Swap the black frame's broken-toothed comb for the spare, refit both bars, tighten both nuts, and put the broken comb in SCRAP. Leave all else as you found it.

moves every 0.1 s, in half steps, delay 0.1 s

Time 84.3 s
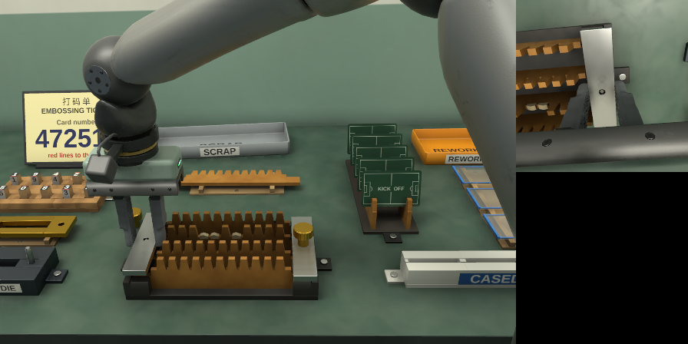C528 R460599391500600500400500505028e536509353

R460466480
R434490469
R430522468
R443546472e450528506
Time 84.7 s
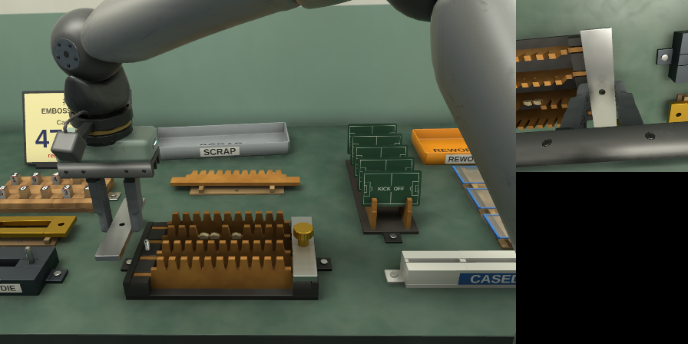C528 R451592387500600500400500505028e531510352

R468566485
R487570495
R500554500
R500532498
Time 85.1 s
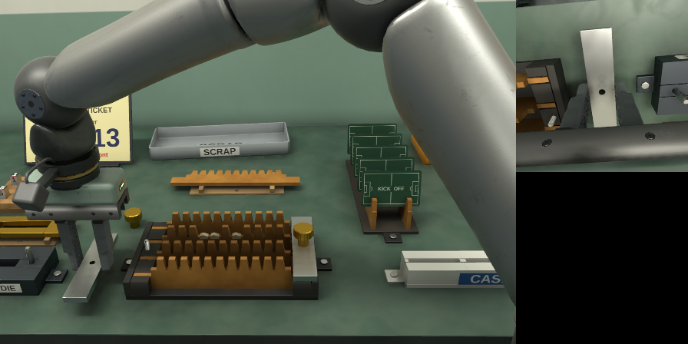C528 R443605384500600500400500505028e523516354

R500514500
R500504500500500500513
hold
hold
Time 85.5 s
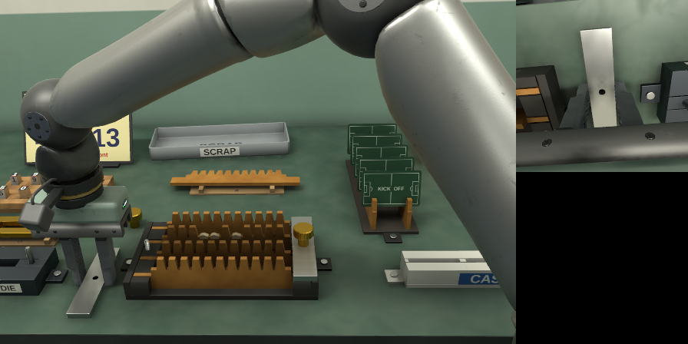C528 R443609383500600500400500505030e522517355

hold
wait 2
R500484500
R502464500
R502438502500502500500
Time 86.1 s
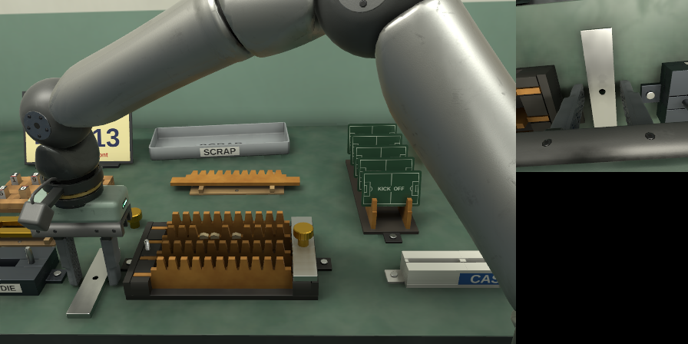C528 R443608383500600500400500505041e523517355

R504420502500508500500
R514430500500526500500
R528454501500548500500
R543480503500572500500
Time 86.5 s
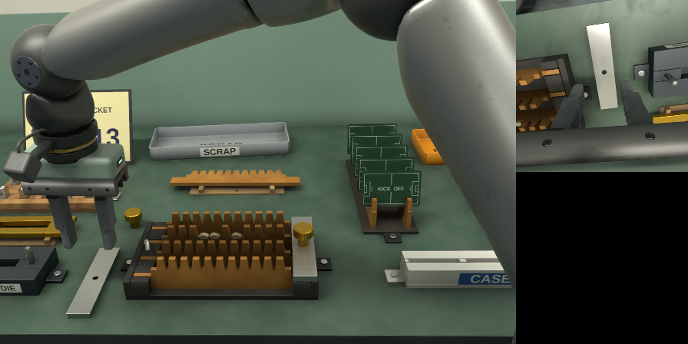C528 R445593383500600500401500514041e526512351

R553492504500590500500
R557498506498600500500
R559500505498602500500
R559500505500602498500
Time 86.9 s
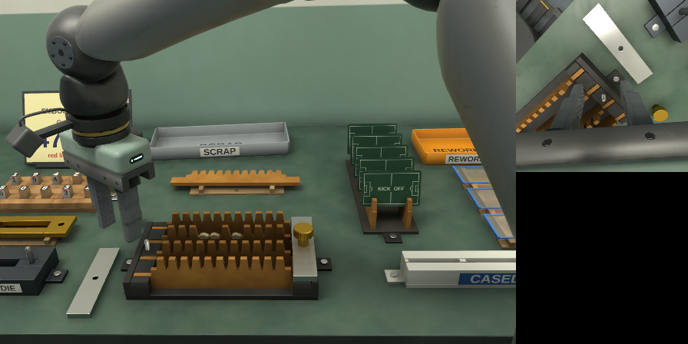C528 R456591384499600500429500571041e533506344

R559498503500602498500
R559498503500602500500
R559498503500602500500
R559498503500600500500
